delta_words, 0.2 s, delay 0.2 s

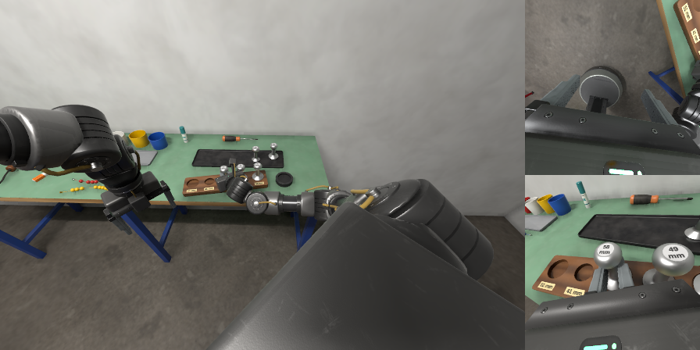R -167 606 599, -42 43 80, 88 0 47, 17. L -303 452 288, 0 100 0, 73 0 69, 110. Camera 661, 0 71 70, 100 0 0

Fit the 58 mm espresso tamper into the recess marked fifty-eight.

R right 0 open 29 L right 0
